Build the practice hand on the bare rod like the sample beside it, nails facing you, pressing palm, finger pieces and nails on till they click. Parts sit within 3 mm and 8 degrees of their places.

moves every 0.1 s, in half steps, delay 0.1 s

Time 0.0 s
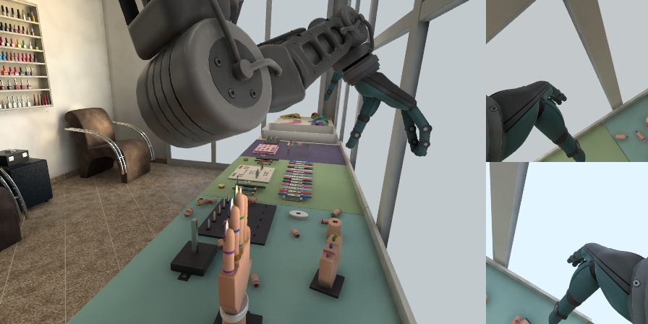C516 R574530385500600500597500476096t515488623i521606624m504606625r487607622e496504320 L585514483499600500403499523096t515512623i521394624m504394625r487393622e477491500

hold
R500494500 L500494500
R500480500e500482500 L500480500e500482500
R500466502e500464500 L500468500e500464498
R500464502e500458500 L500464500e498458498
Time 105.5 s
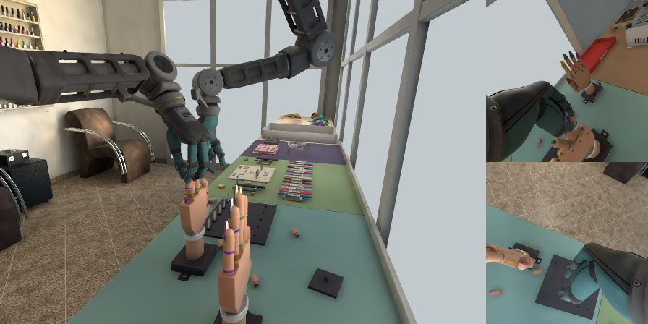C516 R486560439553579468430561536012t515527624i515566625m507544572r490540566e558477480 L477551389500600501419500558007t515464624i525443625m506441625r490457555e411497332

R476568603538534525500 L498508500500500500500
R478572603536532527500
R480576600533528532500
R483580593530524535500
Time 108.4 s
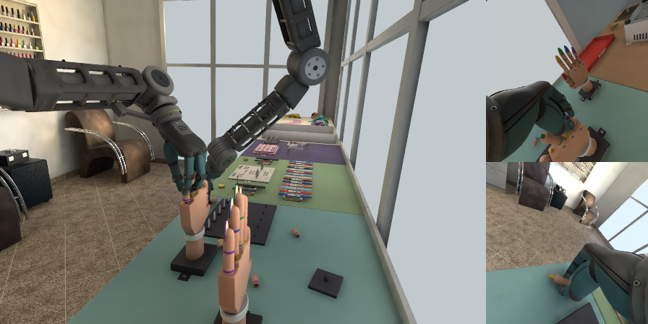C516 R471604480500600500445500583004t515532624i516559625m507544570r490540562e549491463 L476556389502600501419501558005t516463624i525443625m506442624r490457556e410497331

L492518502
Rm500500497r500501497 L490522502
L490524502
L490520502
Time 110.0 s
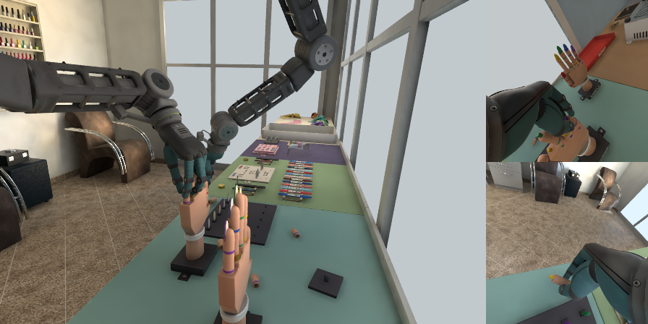C516 R473586472502594467442528576005t515532625i516559626m507545563r490543555e557480477 L476557389503600502419501558009t515465625i525442626m505440625r490457555e410497332

R530416418434492495500e511426571 L506442517506490478500t500508500i500491500m500492501r500502505
R532418416436494495500e507434556 L512442540511482463500t500507500i499493500m501496501r500501505
R537420413436494497500 L517450562512478450500r500501505
R540422410438492497500 L524462577513476444500i499500500r500501506e516502499
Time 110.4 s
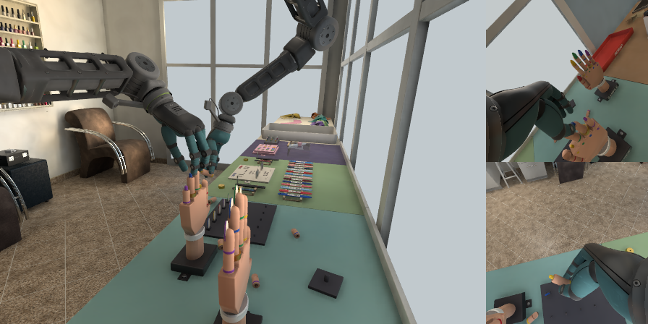C516 R480567453508569428440561552005t515532625i516559626m507545563r490543555e560464492 L478545395523597509415516550022t515471624i525434626m506434625r490459560e408496328

R545426411442494496500 L529470588515474444500
R551428410449494498500 L531474592513474446500r500501504
R551440420463496500500 L527478582511478455500
R549456441 L524480565510484467500r500500501
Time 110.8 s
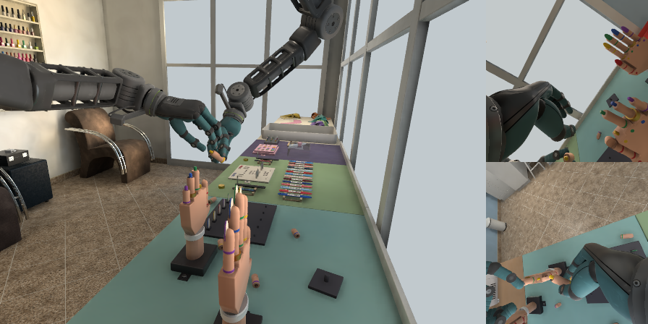C516 R490550433513536408439576522005t515532625i516559626m507545563r490543555e563456495 L486538415556579525419546537022t515472624i524434626m506435625r490460565e413497331

R533474464496500499500 L514486540507490482500
R515490485 L506494517503496493500
hold
R500500500
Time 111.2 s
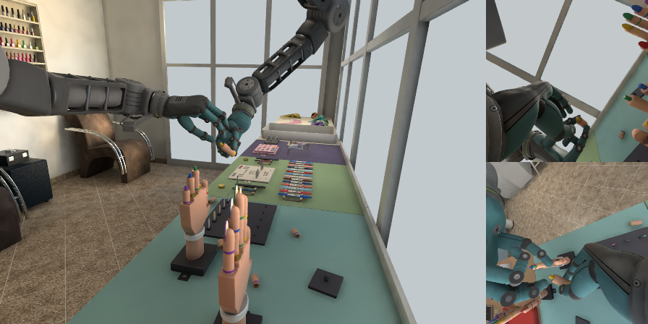C516 R496545426513532406440578518005t515532625i516559626m507545563r490543555e567451494 L488535423564571531423554534022t515472624i524434626m506435625r490460566e418499335

hold
hold
L503512493503500493500
L508524490504502489500
L515530493502502491500
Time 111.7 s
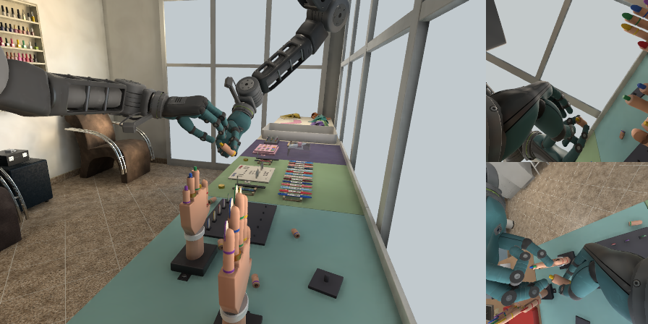C516 R496545426513532406440578518005t515532625i516559626m507545563r490543555e567451494 L489536422565569532424555535022t515472624i524434626m506435625r490460566e418499334

L518526500503502493500t500496501i500506500m500505500
L515516501
L507506503t500496500i500507500m500505500
Lt500494500i500507500m500505500
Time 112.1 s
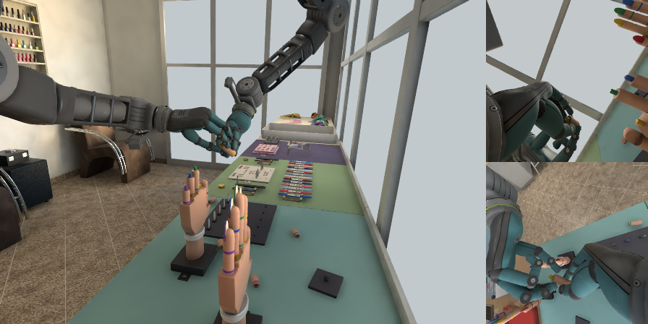C516 R496545426513532406440578518005t515532625i516559626m507545563r490543555e567451494 L492541421569565532428558537016t515469625i524439626m506438625r490460566e420499336

Lt500494500i500507500m500505500
Lt500497499i499502499m500501499
Lt501492497i499503498m500503498r500500499
Rt500509497i502490496 L500502500t501487495i498505497m500505497r500500497
